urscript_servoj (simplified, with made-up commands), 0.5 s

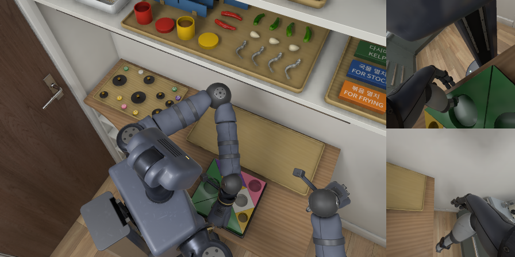R joints 84 65 -62 124 -110 90 -126, 492 -260 1077, 0 0 -100, 100 0 0, 96, tips 15 -12 123, 21 106 124, 4 106 125, -13 107 122, -28 104 102. L joints 97 0 -113 119 108 -43 -47, 198 -78 869, 10 5 -99, 88 47 11, 26, tips 15 -26 124, 24 -67 125, 7 -67 125, -10 -40 66, -22 -40 59. Torso joints 667. Base. Camera 1 -294 2043, 26 44 -86, 84 -55 -3
right: servoj([1.4731, 1.1333, -1.0837, 2.1589, -1.9262, 1.5660, -2.1904])
right: rq_move(0)
right: set_thumb([0.015, -0.012, 0.123])
right: set_index([0.021, 0.106, 0.124])
right: set_middle([0.004, 0.106, 0.125])
right: set_ring([-0.013, 0.107, 0.122])
right: set_little([-0.028, 0.104, 0.102])
left: servoj([1.6866, 0.0031, -1.9692, 2.0844, 1.8925, -0.7456, -0.8235])
left: rq_move(186)
left: set_thumb([0.015, -0.026, 0.124])
left: set_index([0.024, -0.067, 0.125])
left: set_middle([0.007, -0.067, 0.125])
left: set_ring([-0.010, -0.040, 0.066])
left: set_little([-0.022, -0.040, 0.059])
set_torso([0.667])
set_base([0.000, 0.000, 0.0000])

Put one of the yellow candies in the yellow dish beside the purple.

right: servoj([1.4765, 1.1312, -1.0822, 2.1567, -1.9233, 1.5697, -2.1916])
left: servoj([1.7811, 0.0422, -1.8365, 2.1250, 2.0254, -0.8291, -0.8188])
left: rq_move(185)
left: set_thumb([0.015, -0.025, 0.124])
left: set_index([0.023, -0.066, 0.125])
set_torso([0.665])
set_base([0.000, 0.000, -0.0001])
